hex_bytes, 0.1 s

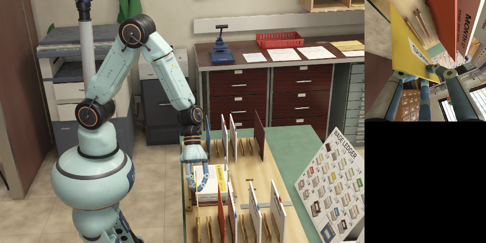R -1 861 1247, 2 82 -57, 51 -50 -70, 0, tips 0 -7 146, 9 4 146, -5 2 145. Base. Camera 1058, -2 44 90, 100 5 0

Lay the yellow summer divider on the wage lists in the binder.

7E78386E0800800800D35800800800800800800800800800800800800
